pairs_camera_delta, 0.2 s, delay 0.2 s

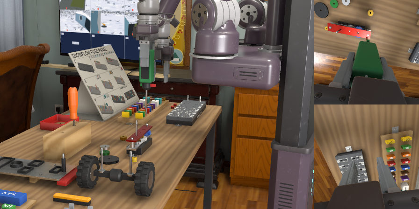R 9 -98 1695, -2 98 22, -96 -8 25, 40. L -33 -139 1461, -3 98 21, 26 -19 95, 46. Base. Camera 461, 2 -98 -22

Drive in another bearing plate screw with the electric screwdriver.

R: position x=+0 y=+0 z=+0 | L: position x=+0 y=+17 z=+5 rotation rx=+0.3 ry=+0.1 rz=-0.2 grip=-10 | base forward=+0 left=+0 turn_left=+0.0
